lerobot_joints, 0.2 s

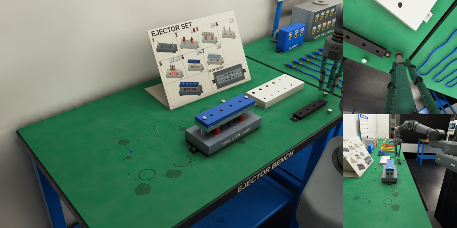R joints 69 2 68 44 -24 81 -153, 272 -631 43, -1 0 -100, 86 -52 -1, 34. Torso joints 761. Base. Camera 92 699 722, 47 -68 -56, -82 -57 0
{"j1.pos": 69.3, "j2.pos": 2.4, "j3.pos": 68.1, "j4.pos": 43.9, "j5.pos": -23.6, "j6.pos": 80.5, "j7.pos": -153.3, "grip.pos": 27, "t1.pos": 761.1, "forward.pos": 0.0, "left.pos": 0.0, "turn_left.pos": 0.0}

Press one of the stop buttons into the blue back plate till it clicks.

{"j1.pos": 69.2, "j2.pos": 2.8, "j3.pos": 69.7, "j4.pos": 44.1, "j5.pos": -22.4, "j6.pos": 77.5, "j7.pos": -152.4, "grip.pos": 23, "t1.pos": 761.2, "forward.pos": 0.0, "left.pos": -0.1, "turn_left.pos": 0.0}
